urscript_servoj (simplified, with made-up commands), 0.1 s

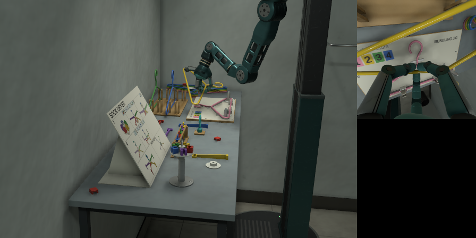R joints 43 16 104 28 -108 93, 400 -276 961, 1 -33 -94, -62 -74 25, 8, tips 0 -10 150, 9 5 150, -15 8 153. Torso joints 783. Base. Camera 278 2037 1528, 10 -95 -30, -99 -11 1
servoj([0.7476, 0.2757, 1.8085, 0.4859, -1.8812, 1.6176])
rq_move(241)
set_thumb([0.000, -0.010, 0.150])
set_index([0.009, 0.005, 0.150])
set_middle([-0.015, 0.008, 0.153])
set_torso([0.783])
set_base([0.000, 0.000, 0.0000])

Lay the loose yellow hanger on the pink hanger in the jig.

servoj([0.7333, 0.2302, 1.9313, 0.3884, -1.8978, 1.3990])
rq_move(255)
set_thumb([0.000, -0.008, 0.149])
set_index([0.004, 0.002, 0.147])
set_middle([-0.003, 0.001, 0.147])
set_base([0.000, 0.000, 0.0006])
